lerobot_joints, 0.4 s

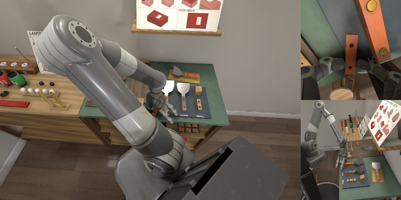R joints -26 40 -67 144 50 45 56, 302 -189 19, -5 -1 -100, -94 -34 5, 23, tips 0 -25 158, 30 125 157, 0 22 160, -30 123 158. Torso joints 734. Base. Head -40 56. Camera -4 112 771, 43 -36 -83, -64 -77 0
{"j1.pos": -25.9, "j2.pos": 39.6, "j3.pos": -67.1, "j4.pos": 144.0, "j5.pos": 50.4, "j6.pos": 45.1, "j7.pos": 55.8, "grip.pos": 15, "thumb_x.pos": 0.0, "thumb_y.pos": -24.6, "thumb_z.pos": 157.7, "index_x.pos": 30.3, "index_y.pos": 124.9, "index_z.pos": 156.7, "middle_x.pos": 0.0, "middle_y.pos": 22.2, "middle_z.pos": 160.1, "ring_x.pos": -30.3, "ring_y.pos": 123.2, "ring_z.pos": 158.5, "t1.pos": 733.8, "forward.pos": 0.0, "left.pos": 0.0, "turn_left.pos": 0.0, "pan.pos": -39.5, "tilt.pos": 55.8}

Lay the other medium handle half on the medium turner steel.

{"j1.pos": -25.8, "j2.pos": 39.6, "j3.pos": -67.1, "j4.pos": 144.0, "j5.pos": 50.6, "j6.pos": 45.0, "j7.pos": 55.7, "grip.pos": 8, "thumb_x.pos": 0.0, "thumb_y.pos": -19.6, "thumb_z.pos": 157.7, "index_x.pos": 30.3, "index_y.pos": 125.6, "index_z.pos": 156.4, "middle_x.pos": 0.0, "middle_y.pos": 17.2, "middle_z.pos": 160.1, "ring_x.pos": -30.3, "ring_y.pos": 125.0, "ring_z.pos": 157.1, "t1.pos": 733.8, "forward.pos": 0.0, "left.pos": 0.0, "turn_left.pos": 0.0, "pan.pos": -39.5, "tilt.pos": 55.8}
